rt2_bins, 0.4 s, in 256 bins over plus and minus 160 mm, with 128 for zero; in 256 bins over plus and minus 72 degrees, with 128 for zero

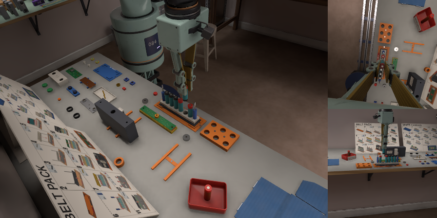R 685 -349 156, 0 0 -100, 1 -100 0, 17. Base. Camera 1051 -761 606, -54 46 -71, 71 70 -9

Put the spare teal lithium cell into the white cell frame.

0 128 128 109 128 128 128 239 128 128 128
